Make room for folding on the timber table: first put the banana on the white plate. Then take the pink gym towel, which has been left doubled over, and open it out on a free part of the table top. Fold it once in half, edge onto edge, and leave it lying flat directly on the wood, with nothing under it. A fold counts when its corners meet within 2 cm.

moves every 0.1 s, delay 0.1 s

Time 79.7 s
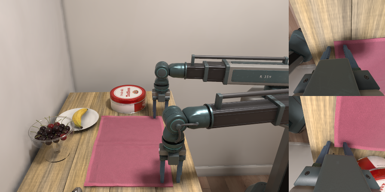C527 R518657497500600500400500497042e543594496 L522657397500600500400500497042e547594402

L501499500
R501499500500500500460 L501499500500500500460
R501499500500500500460 L501499500500500500460
R501499500500500499460 L501499500500500500460
hold
R502499500500500500462 L501499500500500499460
hold
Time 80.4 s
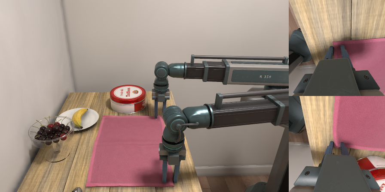C527 R518657497500600500400500497017e543594496 L522657397499600500400499497018e547594402

hold
L502499500500500500500
hold
hold
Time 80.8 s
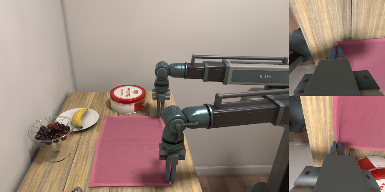C527 R518657497499600500400499497004e543594496 L522657397500600500400500497004e546594402

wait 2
R501499500502500503500 L501499500501500503500
R500498500503500507500 L500498500501500508500
R498496500505500512500 L499497500502500513500
R496494500507500515500 L497494500503500517500
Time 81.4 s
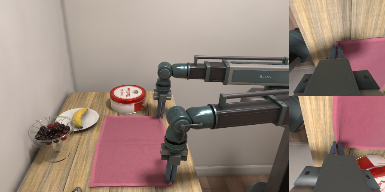C527 R518657497493600502400493497004e546594495 L522657397493600501400493497004e549594402

R496490500508500517500 L497491499503500519500
R496487500507500518500 L497487499502500519500
R494484500507500518500 L494485500503500519500
R491482500507500518500 L491482500503500519500
